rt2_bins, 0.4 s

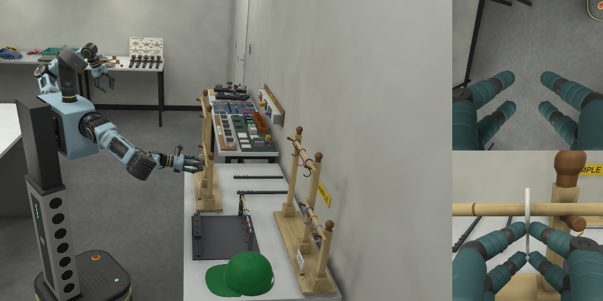R 473 -421 218, 79 -59 -17, -60 -80 -1, 0, tips 19 -8 131, 19 8 131, -19 8 131, -19 -8 131. L 373 269 453, 34 -8 -94, -92 21 -34, 25, tips 18 21 131, 19 -21 131, -19 -21 131, -19 20 131. Base. Camera -606 -1681 1060, 64 65 -42, 73 -69 5

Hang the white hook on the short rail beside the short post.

0 136 122 118 128 128 128 255 128 128 128 128 128 128 128 128 128 128 128 128 128 128 128 128 128 128 197 128 128 128 128 128 128 128 128 128 128 128 128 128 128 128
